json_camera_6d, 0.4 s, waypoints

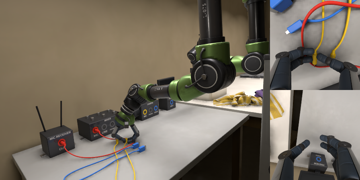R 410 -12 1210, 7 98 18, -46 19 -87, 27, tips 0 -23 146, 12 21 146, -12 21 146. L -38 243 853, 7 98 18, -100 8 -5, 5, tips 0 12 127, 12 -10 129, -12 -11 129. Base. Camera 385, -7 -98 -18
{"right": {"position": [0.410, -0.012, 1.210], "rotation": [0.888, 0.018, -0.460, -0.455, 0.189, -0.870], "gripper": 0.027, "thumb": [0.000, -0.023, 0.146], "index": [0.012, 0.021, 0.146], "middle": [-0.012, 0.021, 0.146]}, "left": {"position": [-0.038, 0.243, 0.853], "rotation": [0.061, 0.175, -0.983, -0.995, 0.083, -0.047], "gripper": 0.005, "thumb": [0.000, 0.012, 0.127], "index": [0.012, -0.010, 0.129], "middle": [-0.012, -0.011, 0.129]}, "base": [0.000, 0.000, 0.000]}

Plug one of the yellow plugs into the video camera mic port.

{"right": {"position": [0.409, -0.012, 1.210], "rotation": [0.887, 0.017, -0.461, -0.455, 0.189, -0.870], "gripper": 0.027, "thumb": [0.000, -0.022, 0.146], "index": [0.012, 0.021, 0.146], "middle": [-0.012, 0.021, 0.146]}, "left": {"position": [-0.037, 0.243, 0.853], "rotation": [0.061, 0.172, -0.983, -0.995, 0.086, -0.047], "gripper": 0.000, "thumb": [0.000, 0.001, 0.121], "index": [0.012, 0.000, 0.125], "middle": [-0.012, -0.001, 0.125]}, "base": [0.000, 0.000, 0.000]}
